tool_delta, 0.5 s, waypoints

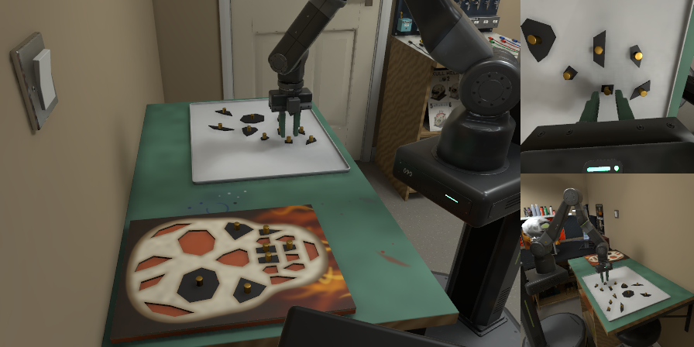R 79 532 1127, 0 100 0, 98 0 18, 27. Base. Camera 571, 0 51 86, 100 0 0

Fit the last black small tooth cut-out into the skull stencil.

R501500516500500500473 B500500500
